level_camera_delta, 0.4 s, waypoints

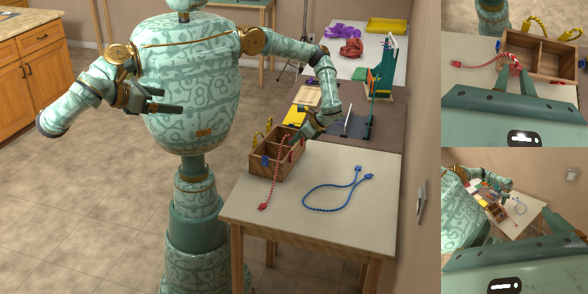R -152 500 1027, 81 37 45, 48 0 -88, 110. L 255 885 1439, -58 75 31, 49 2 87, 24. Base. Camera 1068, -2 53 85, 100 3 0

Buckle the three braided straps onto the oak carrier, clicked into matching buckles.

R500500500 L492512515506500510476 B500500500
